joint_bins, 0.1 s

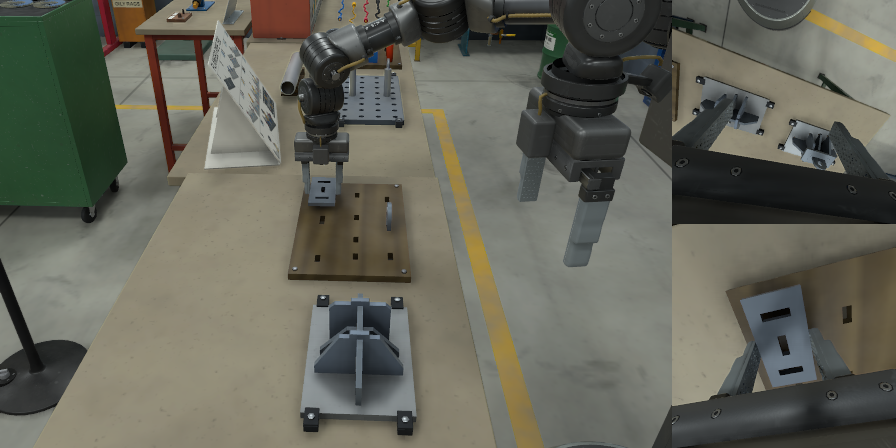R joints 87 37 -120 51 -64 17 27, 611 -476 878, 0 0 -100, -99 14 0, 56. L joints 143 15 -128 123 -46 32 -167, 422 141 1172, 0 0 -100, 0 100 0, 110. Torso joints 796. Camera 684 610 1482, -8 -84 -54, -100 9 0

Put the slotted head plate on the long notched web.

132 129 132 139 124 122 136 106 128 128 128 128 128 128 128 255 128
